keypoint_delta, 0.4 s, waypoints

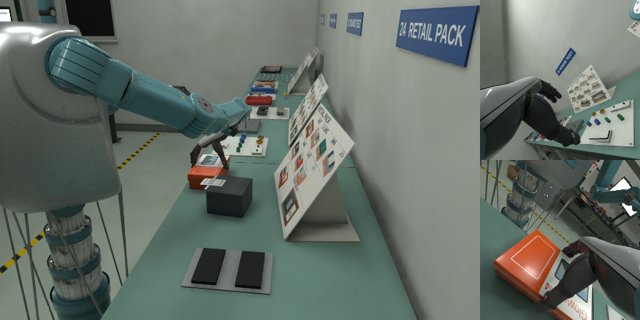R -109 485 1182, 1 100 -2, -98 2 18, 96, tips 15 -13 123, 21 105 124, 4 103 126. L -234 329 1422, 62 70 36, -60 72 -36, 80, tips 15 0 125, 21 -94 125, 4 -94 125. Base. Camera 537, 0 37 93, 100 1 0

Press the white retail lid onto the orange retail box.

R500512500491500502509500498t501524504i499487503m501487501 L500500499502497502497504499i500501500m500500500 B499499499
